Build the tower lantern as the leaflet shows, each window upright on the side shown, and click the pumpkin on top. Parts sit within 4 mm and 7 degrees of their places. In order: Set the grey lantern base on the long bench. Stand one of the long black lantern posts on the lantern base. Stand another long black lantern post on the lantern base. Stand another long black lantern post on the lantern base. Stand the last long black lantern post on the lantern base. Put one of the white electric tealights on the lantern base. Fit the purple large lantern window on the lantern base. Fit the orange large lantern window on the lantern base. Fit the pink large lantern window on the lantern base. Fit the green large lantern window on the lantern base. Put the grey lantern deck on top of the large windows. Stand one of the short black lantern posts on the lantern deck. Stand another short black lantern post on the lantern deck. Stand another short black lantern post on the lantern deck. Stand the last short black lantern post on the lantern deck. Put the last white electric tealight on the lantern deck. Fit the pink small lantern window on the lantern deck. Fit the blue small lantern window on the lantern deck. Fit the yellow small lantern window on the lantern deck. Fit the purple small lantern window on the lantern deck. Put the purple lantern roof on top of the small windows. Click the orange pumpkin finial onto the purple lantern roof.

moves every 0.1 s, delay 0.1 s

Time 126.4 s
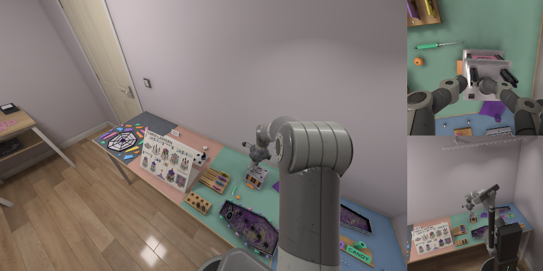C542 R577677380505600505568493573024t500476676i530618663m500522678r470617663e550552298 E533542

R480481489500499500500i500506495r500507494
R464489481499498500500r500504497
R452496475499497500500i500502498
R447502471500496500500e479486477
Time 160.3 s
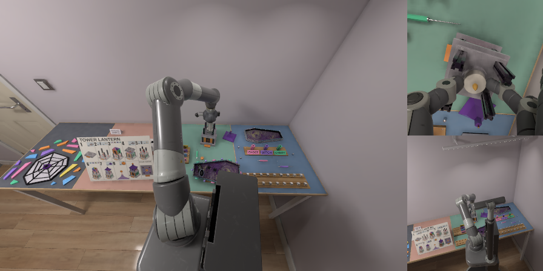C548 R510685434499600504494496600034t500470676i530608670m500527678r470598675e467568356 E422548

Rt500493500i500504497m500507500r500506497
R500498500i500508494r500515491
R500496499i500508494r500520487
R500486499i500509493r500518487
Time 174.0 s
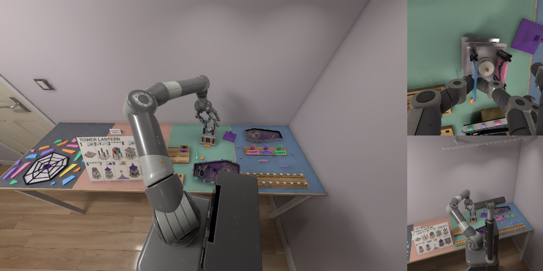C548 R501669435509600499598490480000t500487675i530594676m500509678r470594676e441581356 E422548

hold
R500512500
R500523499t500508497m500487495
R500526499t500503499m500496498
R500521500t500499500m500501500
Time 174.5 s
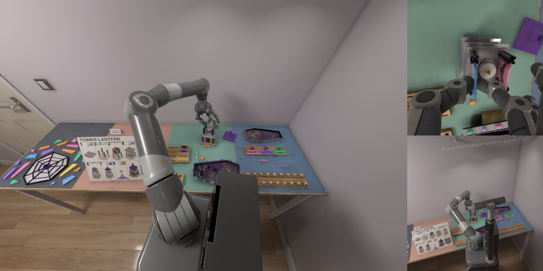C548 R501675435509600498598490480000t500487675i530594676m500509678r470594676e440584357 E422548

R500513500t500498500m500502500
Rt500496500m500503500
Rt500495500m500504500
Rt500494500i500515492m500505500r500514493
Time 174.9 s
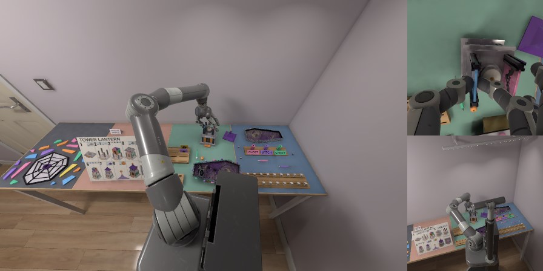C548 R501680435509600498598490480004t500485676i530594676m500512678r470594676e440586358 E422548

Rt500497500i500520489r500517491
R500498500t500498500i500523485m500503500r500517490
R500488499i500516489r500516489
R498478499500502500500i500511491r500514490
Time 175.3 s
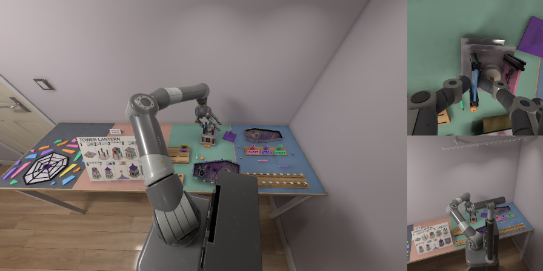C548 R501679435509600498598490480013t500481676i530615665m500517678r470611667e440585357 E422548

R492476495500508500500i500507494r500511492
R484482489500516500500r500506495
R473494482500527500500i500503498
R463506476499537500500
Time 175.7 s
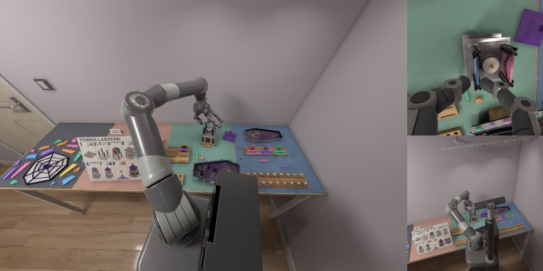C548 R496670432509600498592491462014t500481676i530623658m500517678r470624658e434582352 E422548

R457516472499543500500r500502498e458522484
R456522470500545500500r500503497e457528483
R456527470500545501500e459530480
R458531471499544501500e463533480
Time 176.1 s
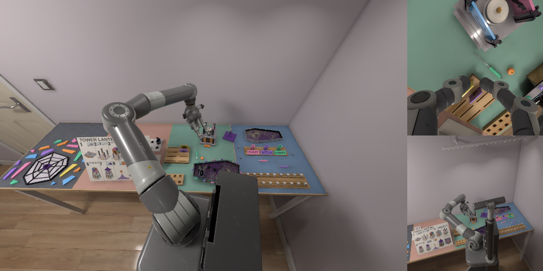C548 R477678419505600493549491413014t500480676i530625657m500517678r470622659e415593344 E422548

R464535475499537501500e468536482
R472536481499528500500
R485531489499516500500
R495523496500506501500
